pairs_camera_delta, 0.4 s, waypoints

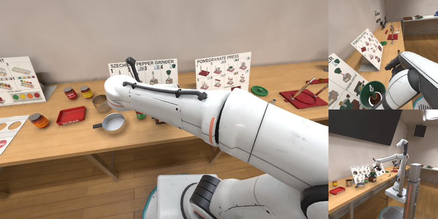R 7 -70 609, -3 2 100, 100 -4 3, 99, tips 22 -16 175, 22 147 177, 8 62 106, -14 58 93, -31 56 84. Base. Head -1 48. Camera 1426, 0 -67 -74

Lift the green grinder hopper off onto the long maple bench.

position x=-4 y=+1 z=+60 rotation rx=+0.4 ry=-0.2 rz=+0.3 thumb thumb_x=+0 thumb_y=+0 thumb_z=+0 index index_x=+0 index_y=+2 index_z=+0 middle middle_x=+0 middle_y=+0 middle_z=+0 ring ring_x=+0 ring_y=+0 ring_z=-1 little little_x=+1 little_y=+0 little_z=+0 | base forward=+0 left=+0 turn_left=+0.0
